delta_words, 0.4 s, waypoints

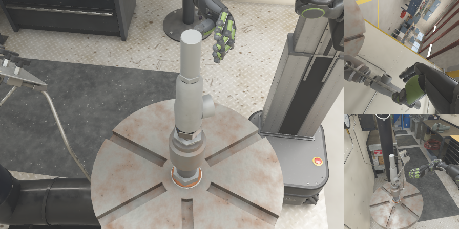R 61 529 525, -52 18 -83, 83 -13 -54, 43, tips 16 21 113, 25 80 114, 6 80 114, -11 81 111, -27 78 98. Camera 868, -2 83 56, 100 2 0

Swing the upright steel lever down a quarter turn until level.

R left 7 down 12 near 14 tipnear 6 ccw 7 tipleft 11 open 2t500498500i500500500m500500499l500503499
